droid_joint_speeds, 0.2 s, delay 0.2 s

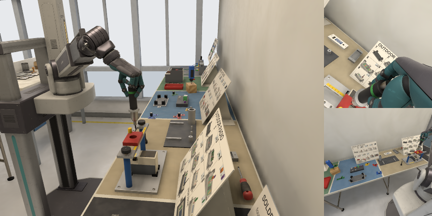R joints 47 108 100 27 -82 -45, 533 -392 338, 0 1 -100, 100 0 0, 21, tips 15 27 122, 24 63 123, 6 63 123, -8 29 64, -17 31 56. Torso joints 678. Base. Camera 767 -1233 587, -14 93 -34, 99 14 -3

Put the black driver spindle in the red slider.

[0.01, -0.17, -0.025, 0.02, 0.15, -0.07, 0.94, 0.000, 0.000, 0.000, 0.000, 0.000, 0.000, 0.000, 0.000, 0.000, 0.000, 0.000, 0.000, 0.000, 0.000, 0.000, 0.001, 0.000, 0.000, 0.00]
